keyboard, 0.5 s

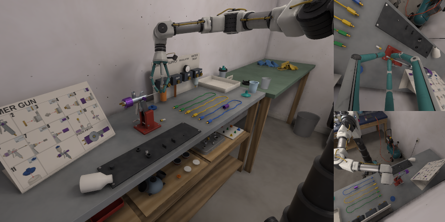R -40 342 899, -2 93 -37, -74 -26 -62, 17, tips 0 -21 199, 9 6 201, -10 6 201. Base. Camera 530, -1 46 89, 100 2 0

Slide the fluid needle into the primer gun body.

> a7 r1 s5 x3
